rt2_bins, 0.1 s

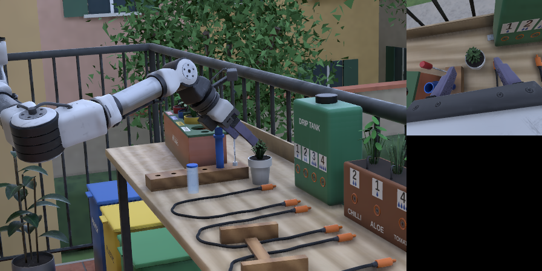R 821 -146 122, 68 13 -72, 18 -98 -1, 78. Base. Camera 341 -1628 467, 24 95 -21, 96 -26 -5

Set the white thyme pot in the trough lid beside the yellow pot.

0 135 130 120 128 128 128 75 128 128 128
